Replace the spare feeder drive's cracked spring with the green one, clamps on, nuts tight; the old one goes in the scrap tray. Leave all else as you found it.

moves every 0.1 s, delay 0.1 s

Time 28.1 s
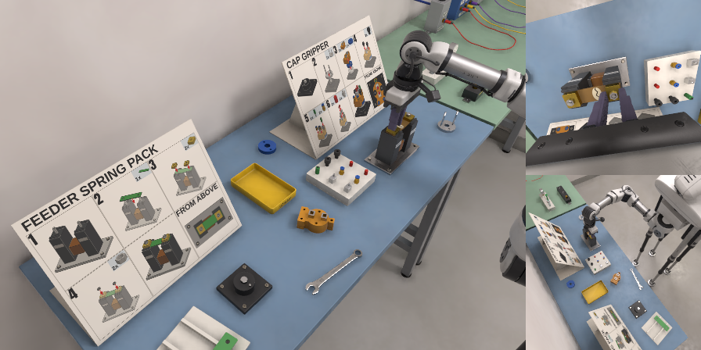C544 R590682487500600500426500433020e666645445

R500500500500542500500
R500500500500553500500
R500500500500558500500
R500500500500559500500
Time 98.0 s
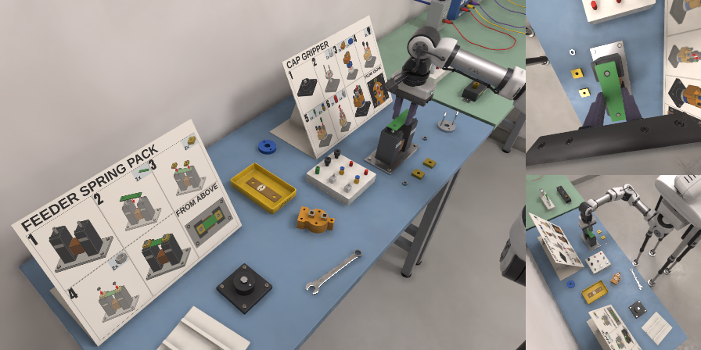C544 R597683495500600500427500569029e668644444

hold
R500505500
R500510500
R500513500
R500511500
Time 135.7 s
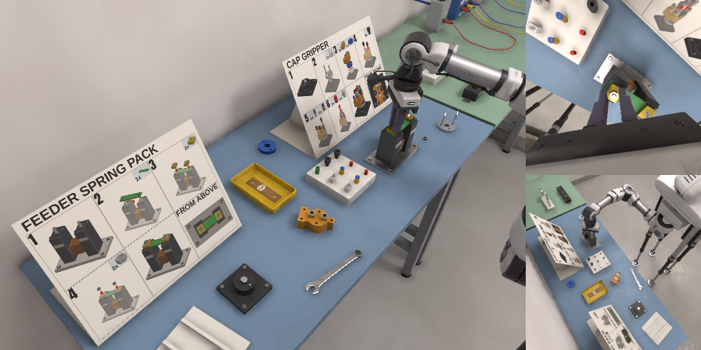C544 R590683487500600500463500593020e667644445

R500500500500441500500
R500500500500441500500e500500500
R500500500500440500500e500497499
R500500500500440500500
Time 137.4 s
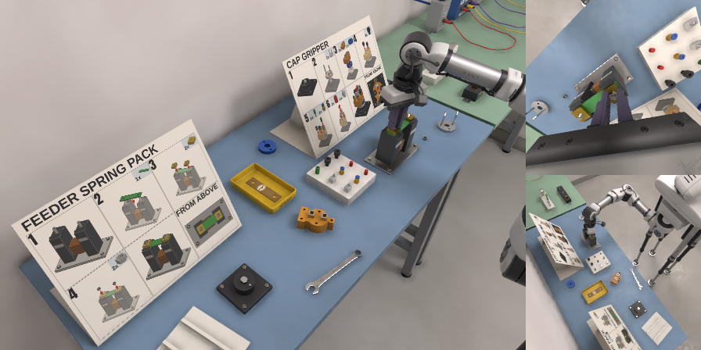C544 R590683487500600500408500460012e667644444

R500500500500504500500
R500500500500519500500
R500500500500536500500
R500500500500550500500
R500501500500556500500
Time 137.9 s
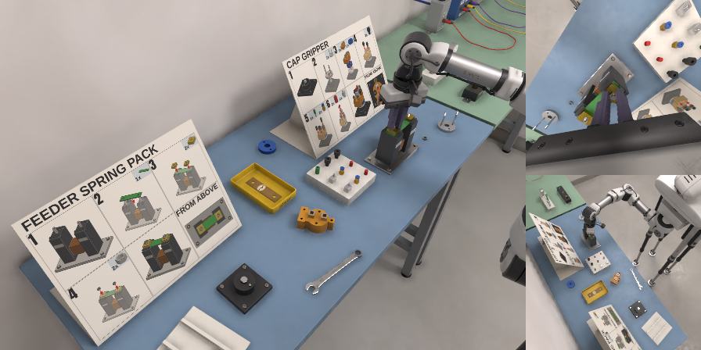C544 R590683487500600500400500502012e667641444

R500501500500559500500e500482493
R501501500499560500500
R501501500499560500500
R501501500499560500500e500497498
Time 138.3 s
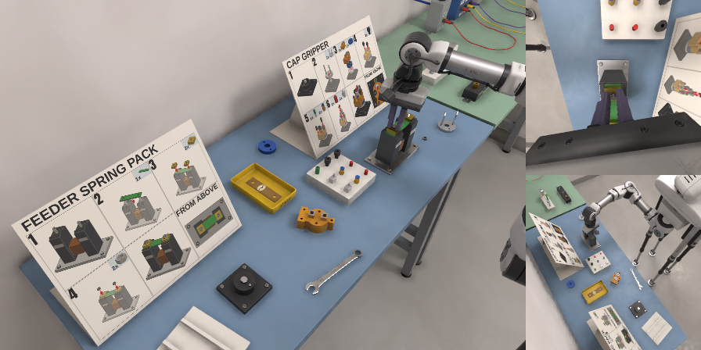C544 R590683487500600500427500568012e667634441

R501501500500559499500
R501501499500560499500e501505502
R501501499500560499500
R501501499499560500500e501504501
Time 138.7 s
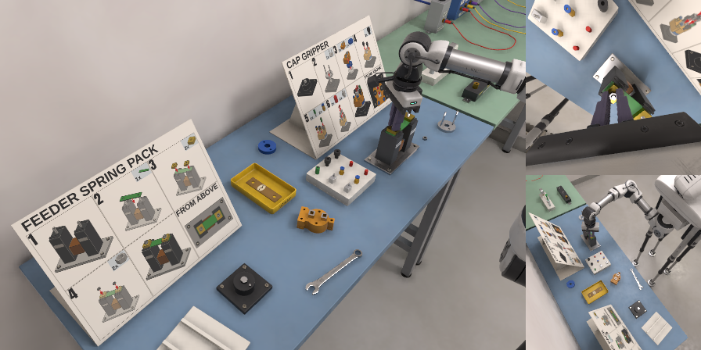C544 R589683487500600500501500600012e667635441

R501501499499559500500e501502500
R501501499499559500500e501501500
R501501499499560500500e501502501
R501501499499560500500
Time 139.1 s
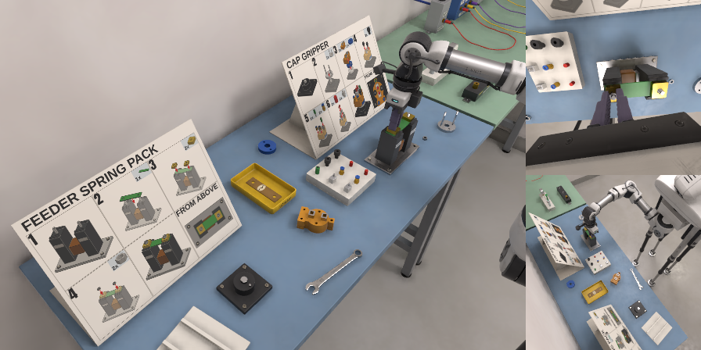C544 R590683487499600500574500567012e667635441

R501501498499560499500e500503501
R501501498499560499500e500502501
R501501498499560500500e500500500
R501501498499559500500e500501500
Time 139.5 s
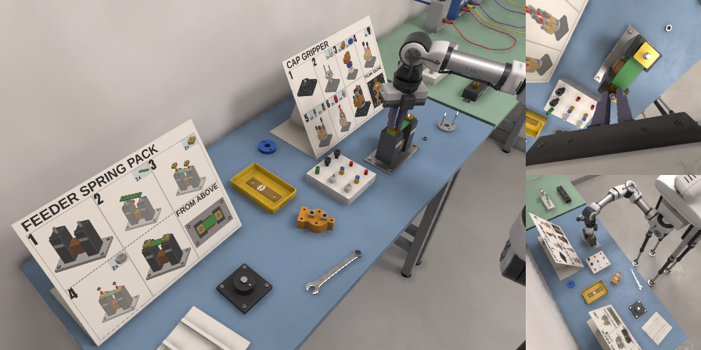C544 R590683488500600501599500490012e667634441

R500501498499559500500
R500501498499560500500e500504502
R500501498499560500500
R500501498499559500500e498495499
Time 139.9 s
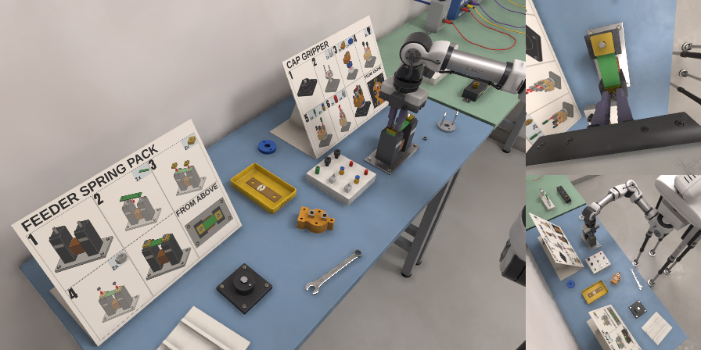C544 R590683487500600501559501419012e667634441

R500501499499555500500e498494498
R500501499499547500500e499503502
R500501499499529500500
R500501499499512500500
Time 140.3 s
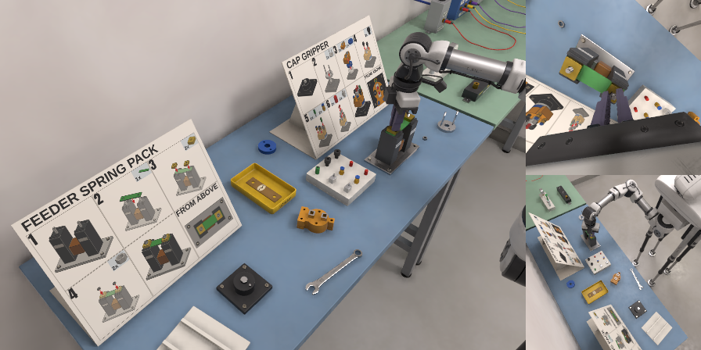C544 R590683487500600501492501400012e667633440

hold
hold
R500501499499500500514
R500501499500500500508
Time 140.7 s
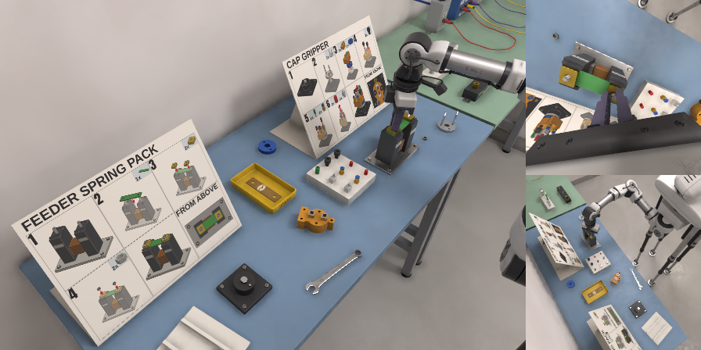C544 R590683487500600500487500401012e666633440

hold
hold
hold
hold
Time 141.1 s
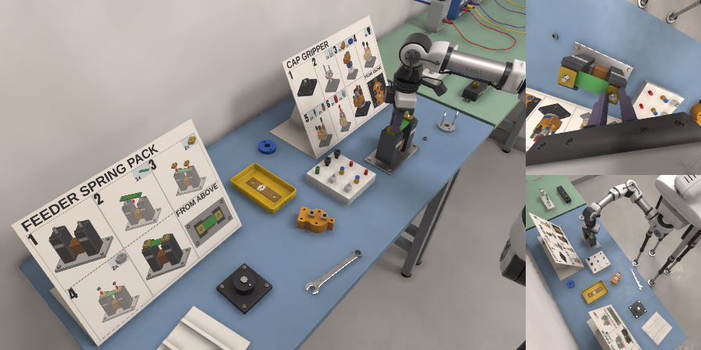C544 R590683487500600501487501401020e667633440

R500500500499497500500
R500500500500487500500
R499500500500474500500
R500500500500458500500
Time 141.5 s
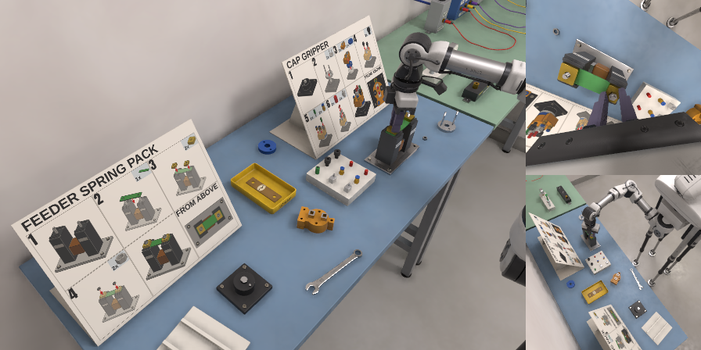C544 R590683487500600500505500400020e667635441

R500500501500447500500
R500500500500442500500e501519507
R499500500500441500500
R499500500500440500500
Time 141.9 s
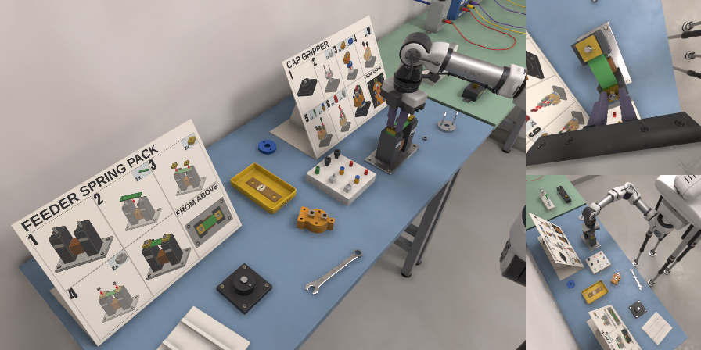C544 R590683487500600500573500431020e667641443

R500499500501440500500
R500500500500440500500e501505501
R500500500500441500500e501499499
R500500500500441500500
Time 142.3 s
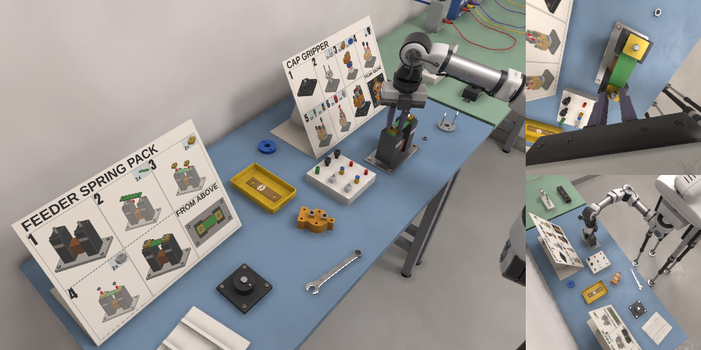C544 R590683487500600500598500518020e667644444

R501500500500441500500e501501500
R500500500500440500500e501498499
R500500500500440500500
R500500500500440500500e501499499
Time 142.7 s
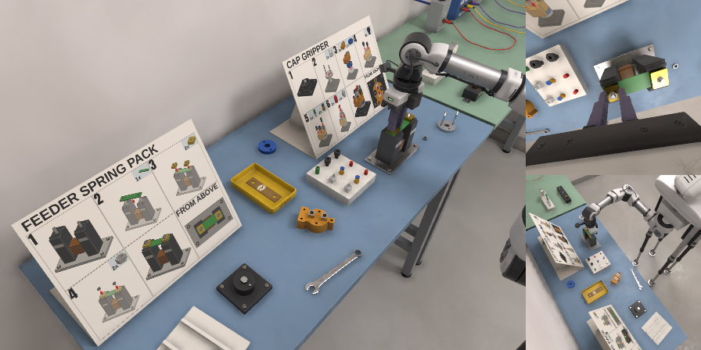C544 R590683487500600500562500579020e667644445

R500500500500441501500e500497499
R500500500500441500500
R500500500500440500500e500500500
R500500500500440500500e499498500
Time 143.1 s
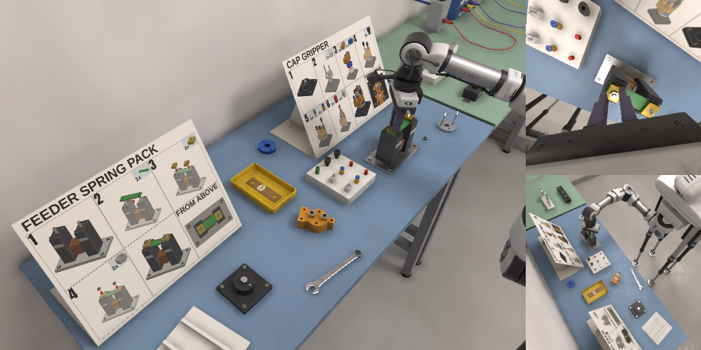C544 R590683487500600500484500599020e667644445

R500500500500442500500
R500500500500451500500
R500500500500462501500e501501500
R500500500500479500500
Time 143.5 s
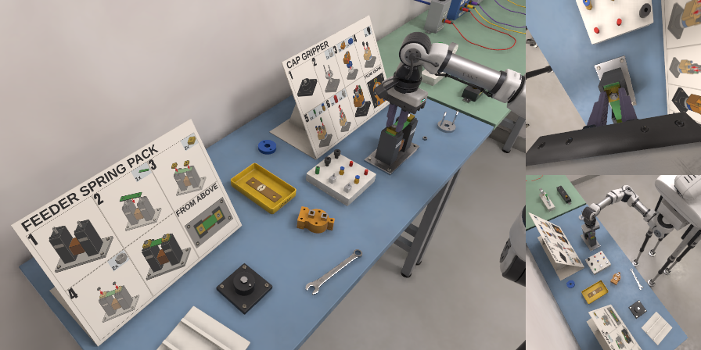C544 R590683487500600500422500562020e667645445

R500500500500492500500
hold
hold
hold
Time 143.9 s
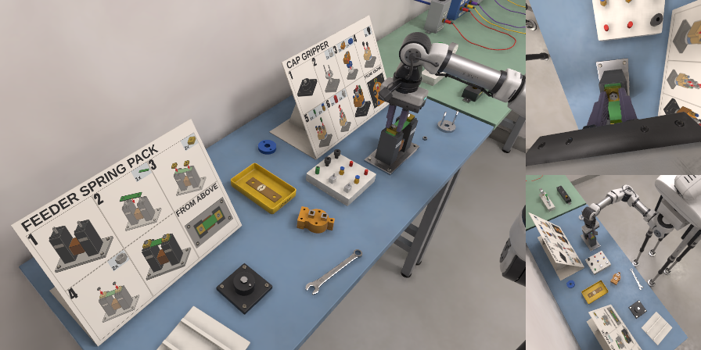C544 R590683487500600500420500560020e667645445

R500499500500500500480
R500500500
hold
hold
hold
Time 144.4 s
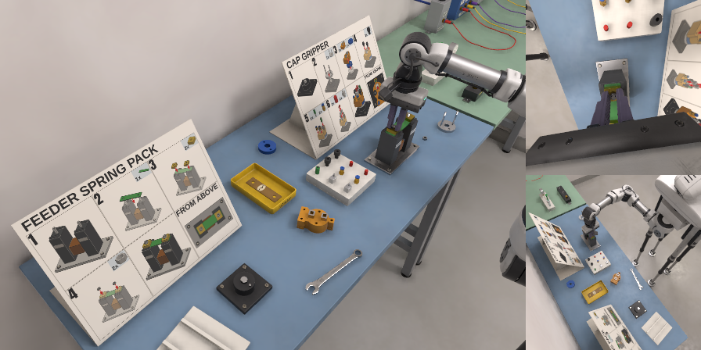C544 R590683487500600500420500560012e667645445

hold
R501500500500506500500
R501500500500515500500
R501500500500528500500
R501500499500541500500
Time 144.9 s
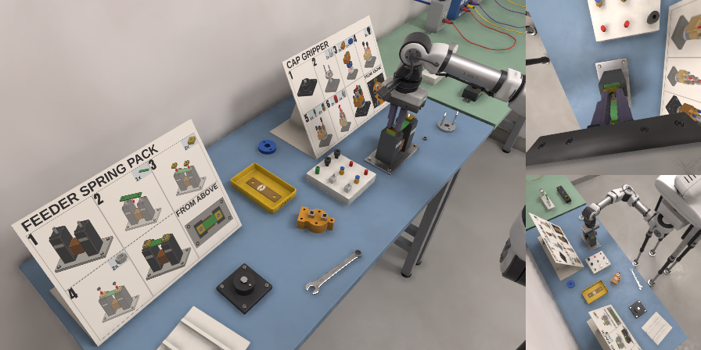C544 R590683487500600500433500574012e667643444

R501500499500550499500
R501500499500554499500
R501500499499555500500
R501500499499556500500
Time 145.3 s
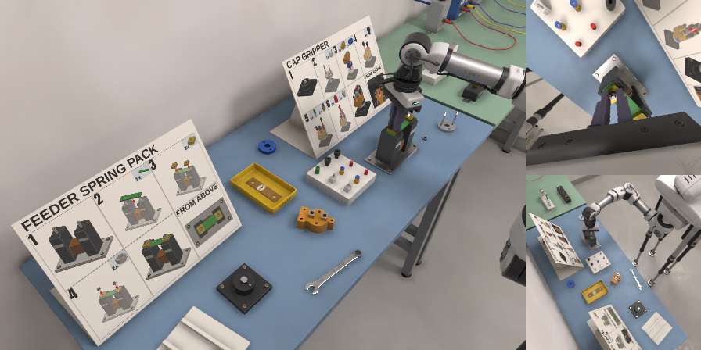C544 R590683487500600500499500600012e667638442

R501500499499556500500
R501500499499555499500e499494498
R501500499499555499500
R501500499499555499500e499498499
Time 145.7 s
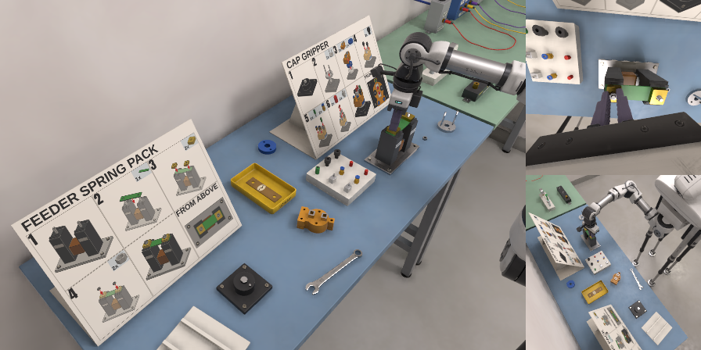C544 R590683487500600500568500573012e667635441

R501500499499556500500e501502500
R501500499499556500500
R501500499499556500500e501504502
R501500499500555499500
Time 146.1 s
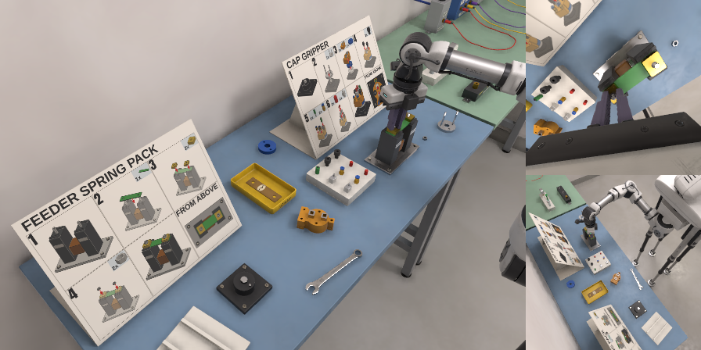C544 R590683487499600500600501505012e667635441

R501500499499555499500e499501501
R500500499499554500500e500503501
R500500499499548500500
R500500499500537500500
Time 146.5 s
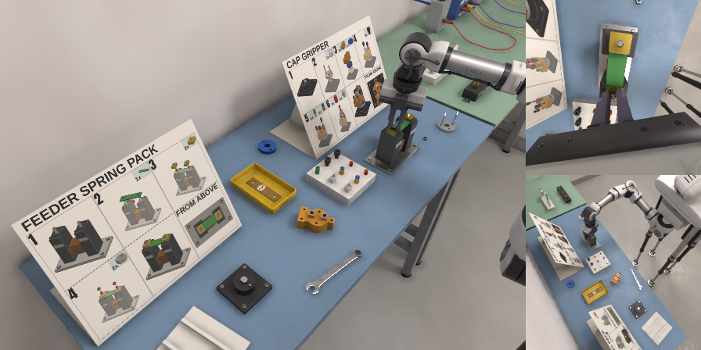C544 R590683487499600500579500438013e667635441

R501501499500523499500
R501501500500511500500
hold
hold
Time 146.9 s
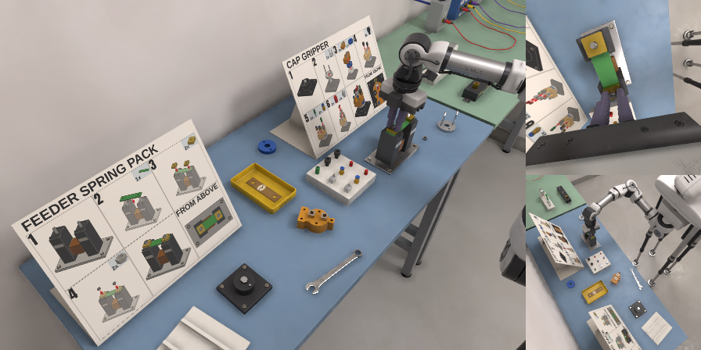C544 R589683487499600501564501423014e667633440

R501500500500500499515
R501500500500500499511
hold
hold
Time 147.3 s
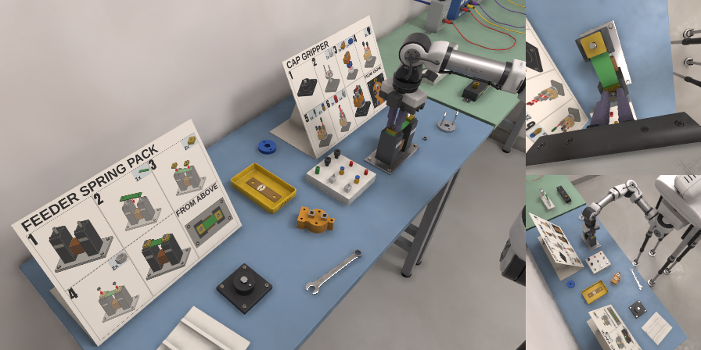C544 R590683487500600501564500423019e667633440

hold
hold
R500500500
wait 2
R500492500
R502484501500499500500
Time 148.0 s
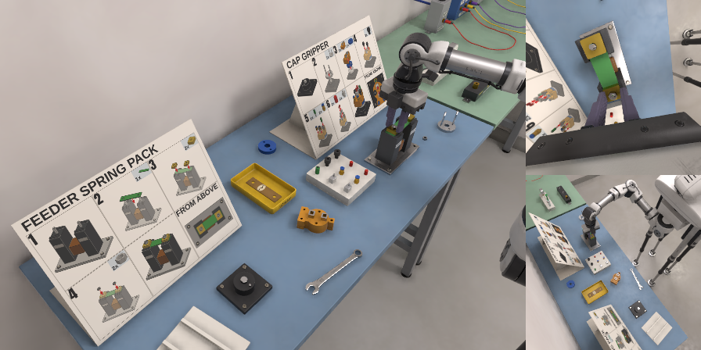C544 R590682487500600500564500423025e666633440

R509477506500494500500
R519478513500487500500
R531482523500474500500
R540489529500462500500
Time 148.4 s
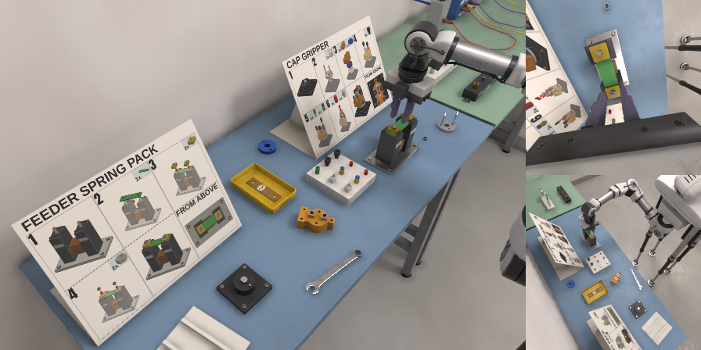C544 R597674492500600500577500436025e668632439

R545496533500454500500
R547502534500452500500
R544514532500451500500
R539526528501451500500
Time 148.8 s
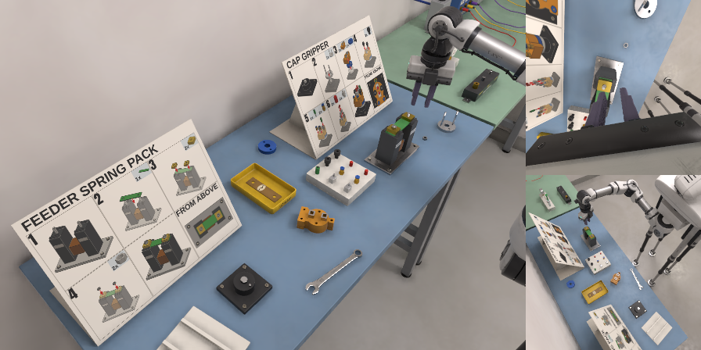C544 R613673503500600499599500487025e673639439

R531540523501451500500
R523548517501452500500
R514553510501456499500
R508552506501463500500
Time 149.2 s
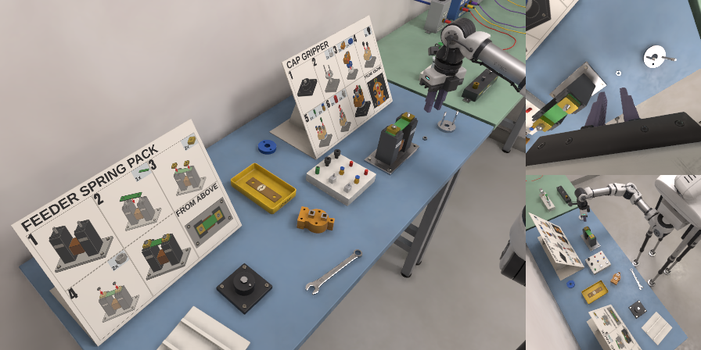C544 R625693512500600500582501558025e677651440

R504542503501477500500
R502530501500490500500
R500515500500497500500
R500506500
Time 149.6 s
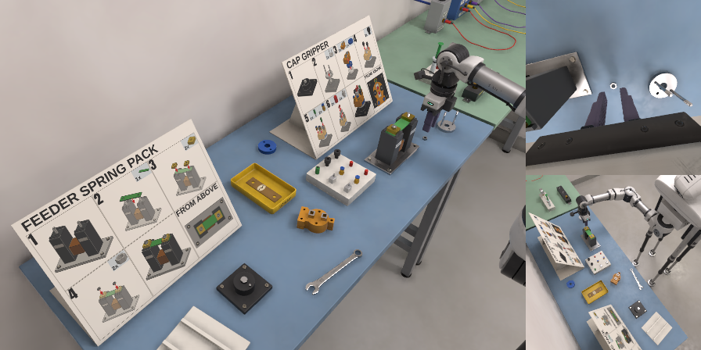C544 R627705513500600499568500574025e679658440

hold
hold
R499504500500497500500
R499509500500494500500
R499514500500493500500
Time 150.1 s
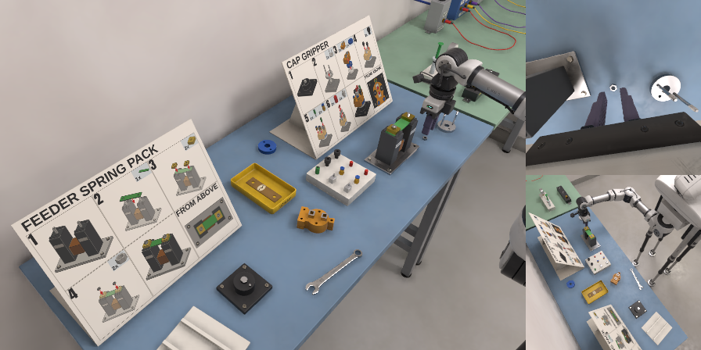C544 R626708513500600500564500577025e679659440

R500515501500494500500
R500514500
R500511500
R500506500
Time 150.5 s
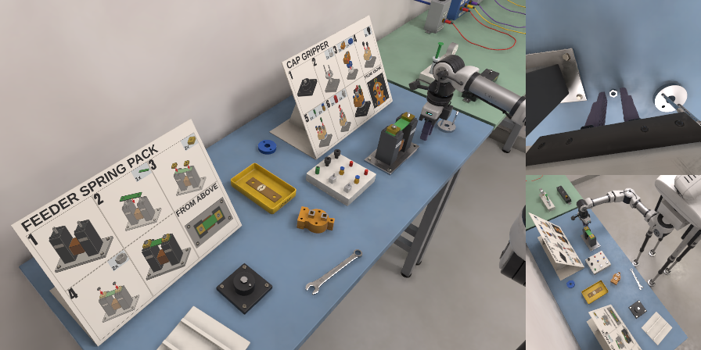C544 R626713513500600499560500580025e680662441

hold
hold
R500500500500500500475
hold
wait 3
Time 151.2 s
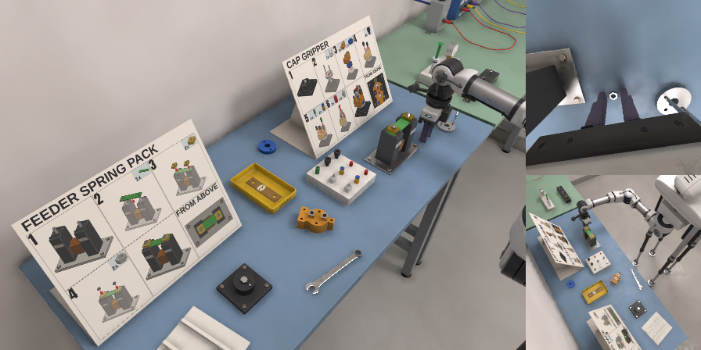C544 R626714513500600500560500580019e680662441

hold
hold
hold
R500492500
R500483500500497500500
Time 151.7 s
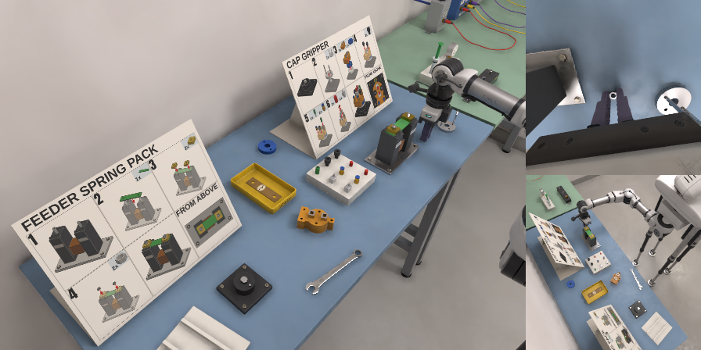C544 R626714513500600500560500580012e680662440

R499474500501486500500
R499470499501472500500
R498469499500459500500
R497469499500450500500
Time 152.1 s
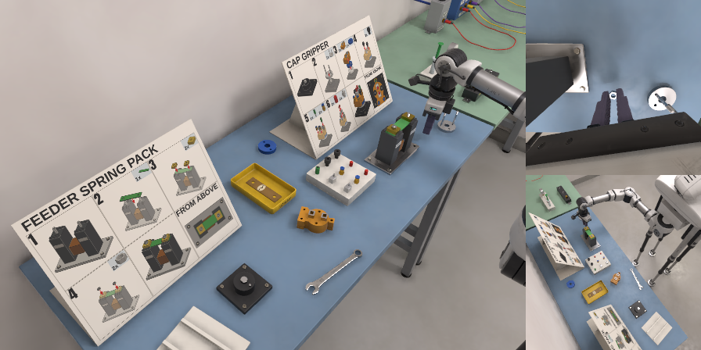C544 R626703513500600500538500593012e679656440

R495471498500446499500
R494472496500445499500e494481500
R492472495500445500500e493480500
R490473495500445500500
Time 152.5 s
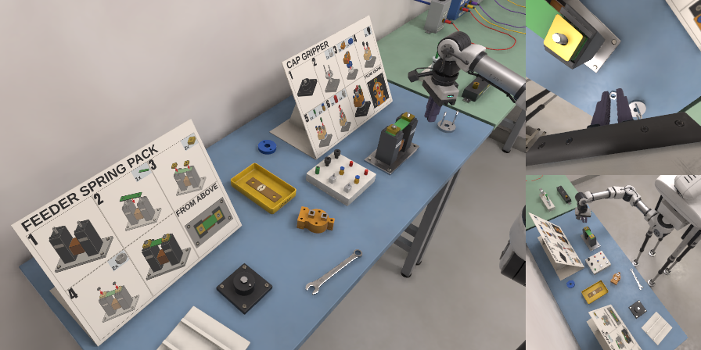C544 R623690511500600500456500590012e676650441

R487475494500445500500e492480499
R484477492500446500500e491480500
R482479490500446500500
R479482490500445500500
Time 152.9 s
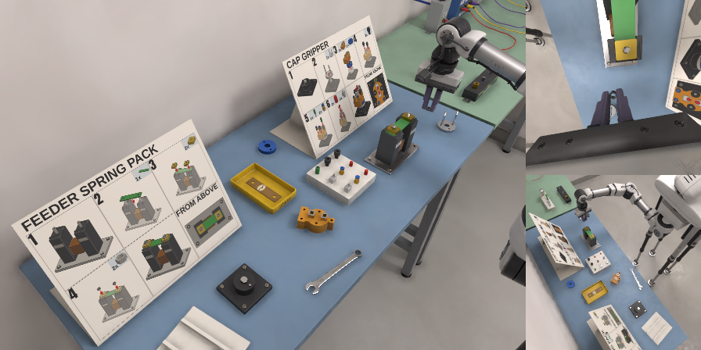C544 R618681509500600500410500544012e673643441

R478485489500445500500
R477488488500446500500
R477493488500453500500
R478498489500461500500
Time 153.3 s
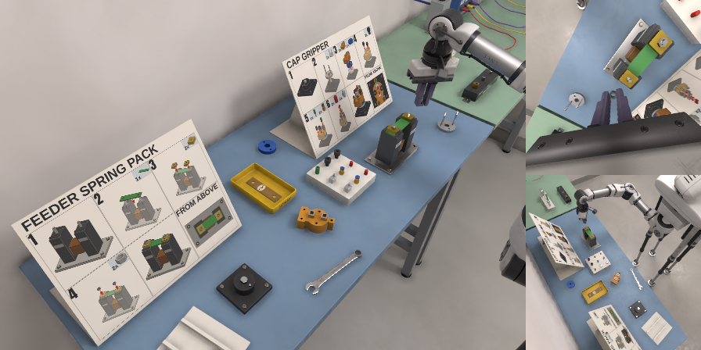C544 R609675504500600500405500470012e669644443

R484506492500475500500
R491512496500487500500
R497511498
hold
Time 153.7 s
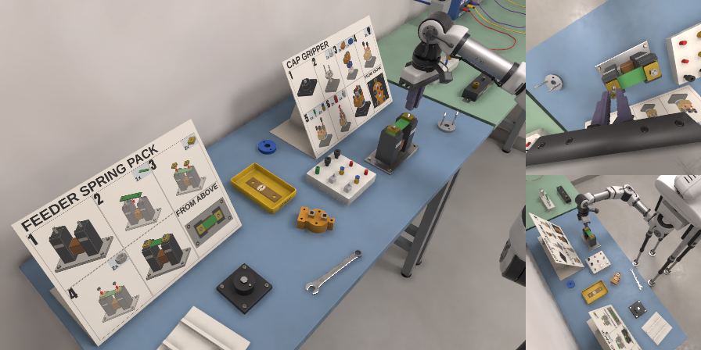C544 R603678502500600500419500442012e668646444

R500500500
hold
hold
R500504500
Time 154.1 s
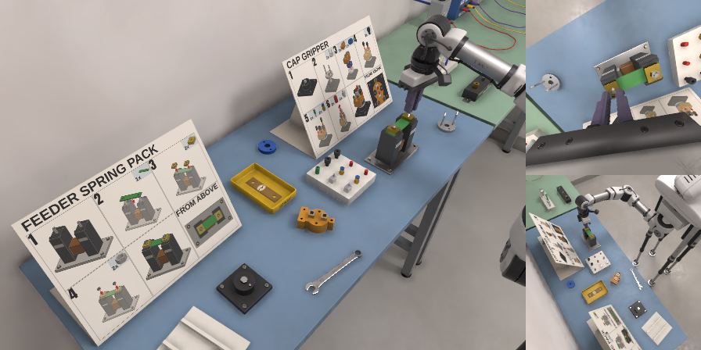C544 R603679502500600500418500442012e668646444

R500508500
R500510500
R500508500
R500505500
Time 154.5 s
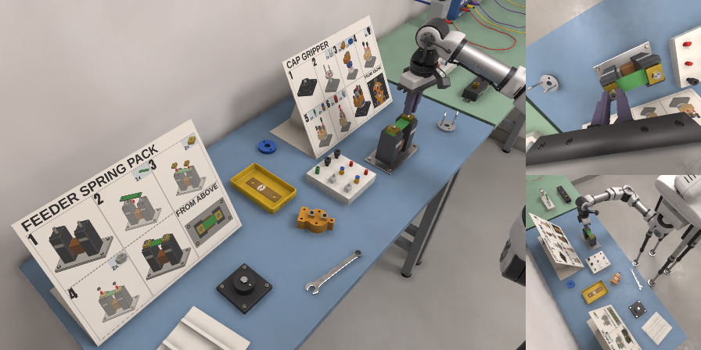C544 R603682502500600500418500442012e669648444

hold
hold
R500501499500511500500
R500501499500524500500
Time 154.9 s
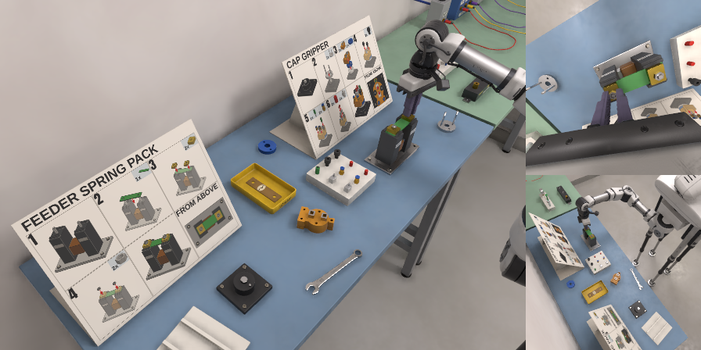C544 R603682502500600500418500443012e669648444

R500501499500539500500
R500501499499550500500
R500502499499557500500
R500502499499559500500
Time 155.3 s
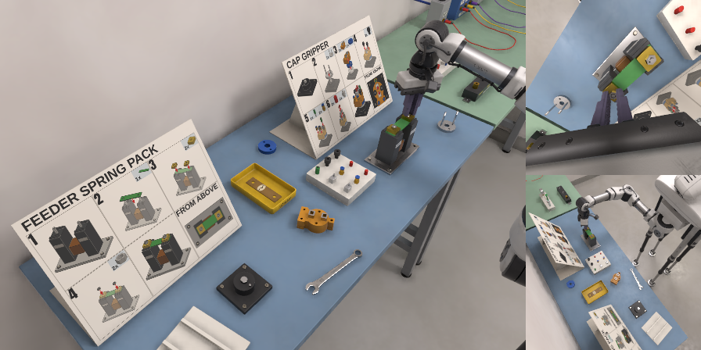C544 R603682502500600500400500496012e669645444

R500502499499559500500
R500502499499559500500
R500502499499559500500
R500502499499559500500
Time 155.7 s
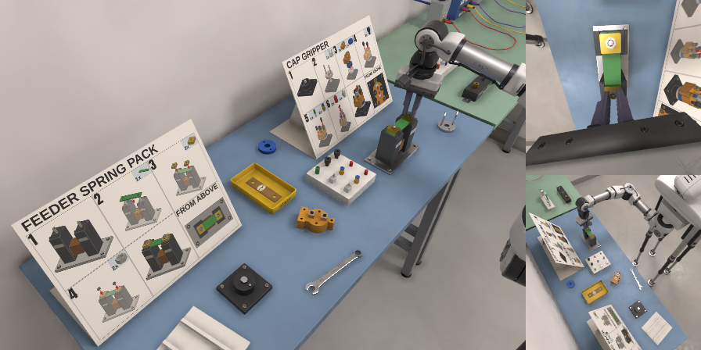C544 R604682502500600500436500577012e669641442

R500502499500559500500
R500502499500560500500
R500502499499560500500e499485494
R500502499499559500500
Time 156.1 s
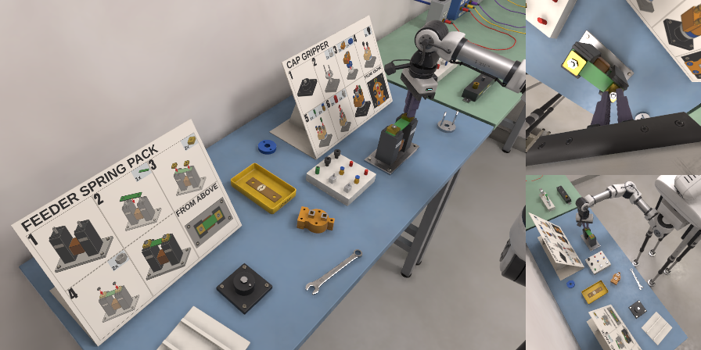C544 R604682502500600500513500599012e669636441

R500502499500559500500e501497498
R500502499500559500500
R500502499499559500500
R500502499499559500500e501501500
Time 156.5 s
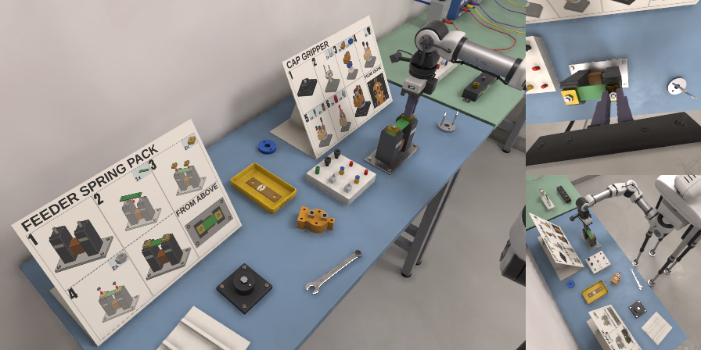C544 R604682502500600500581500559012e668633439

R500502499499559500500
R500502499499559500500e501502500
R500502499499560500500e501504501
R500502499499560500500
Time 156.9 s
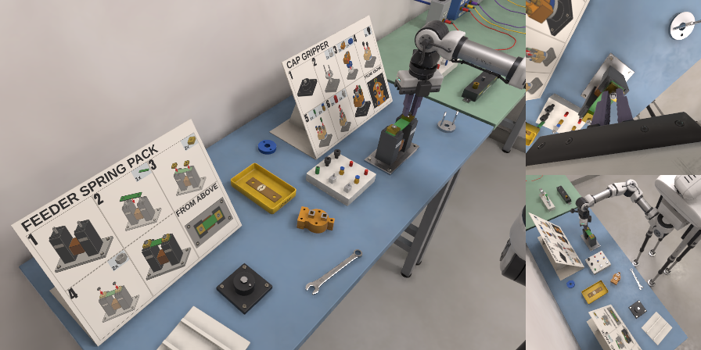C544 R603682502500600500598500481012e668634440

R500502499499559500500e500502501
R500502499500559500500e501503501
R500502499499559500500
R500502499499559500500e500502501
